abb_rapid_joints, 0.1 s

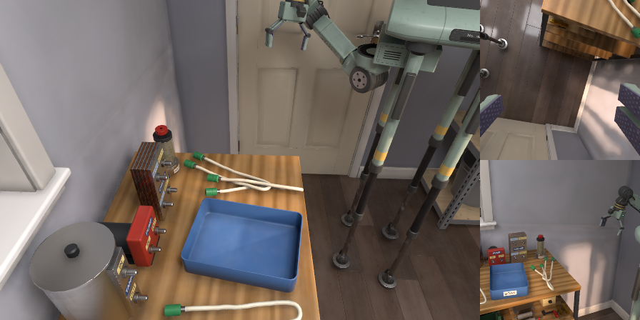R joints 33 112 -43 105 -53 109 -32, 521 195 313, 4 26 -97, 81 56 18, 120. Torso joints 612. Base. Camera 233 1300 774, 29 -70 -66, -92 -38 -1
MoveAbsJ [32.6,112.2,-42.8,105.2,-53.0,109.3,-31.8], vmax, fine, tool0;
g_MoveTo 119.9;
Set_torso [612.5];
Set_base [0.0,0.0,0.0];

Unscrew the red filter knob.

MoveAbsJ [32.4,112.3,-43.0,105.0,-53.1,109.3,-31.9], vmax, fine, tool0;
Set_base [7.8,22.4,2.4];
